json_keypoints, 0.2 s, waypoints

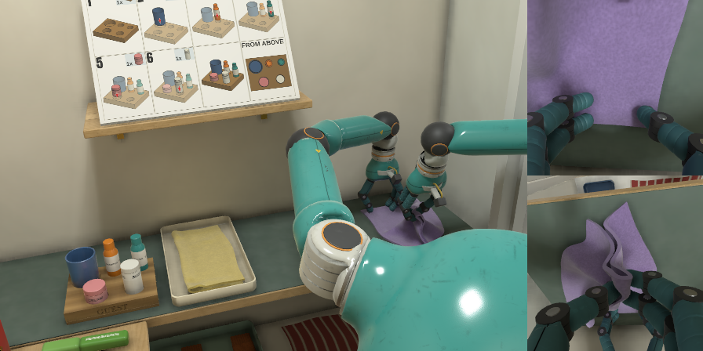R 526 90 89, 35 12 -93, -43 90 -5, 0, tips 0 -2 142, 12 14 145, -12 12 147. L 670 181 23, 5 1 -100, -48 88 -2, 43, tips 0 30 145, 12 -29 147, -12 -29 146. Base. Camera -610 146 703, 88 25 -42, 24 -97 -6
{"right": {"points": [484.0, 76.1, 200.2, 530.1, 81.2, 89.1, 521.5, 99.2, 88.1], "thumb": [0.0, -2.4, 142.3], "index": [11.5, 14.3, 144.6], "middle": [-11.5, 12.1, 146.8]}, "left": {"points": [664.2, 179.5, 142.6, 654.8, 208.0, 22.3, 685.0, 153.2, 23.3], "thumb": [0.0, 30.5, 145.0], "index": [11.5, -29.3, 146.8], "middle": [-11.5, -29.2, 146.3]}, "base": [0.0, 0.0, 0.000]}

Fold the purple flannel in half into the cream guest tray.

{"right": {"points": [483.9, 76.1, 200.3, 530.1, 81.2, 89.2, 521.4, 99.2, 88.2], "thumb": [0.0, 15.6, 131.3], "index": [11.5, 2.5, 140.3], "middle": [-11.5, -8.4, 137.3]}, "left": {"points": [664.1, 179.5, 139.6, 654.7, 208.1, 19.3, 685.1, 153.0, 20.2], "thumb": [0.0, 31.2, 144.9], "index": [11.5, -29.8, 146.7], "middle": [-11.5, -29.3, 146.2]}, "base": [-0.1, 0.1, 0.000]}
